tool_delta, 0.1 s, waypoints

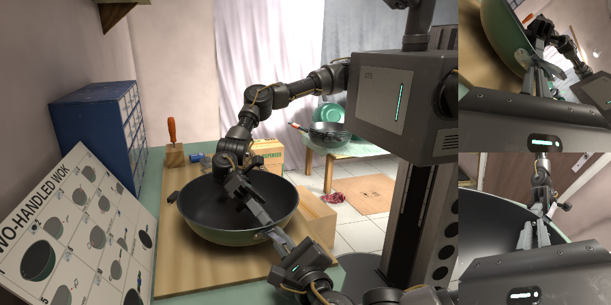R 68 386 540, 46 28 -84, -47 -73 -50, 12. L 87 399 510, -29 -8 95, 71 -69 16, 7. Base. Camera 475, -2 36 93, 100 5 0

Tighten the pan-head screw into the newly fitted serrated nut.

R500500501499501432500 L499500501500500501493 B500500500
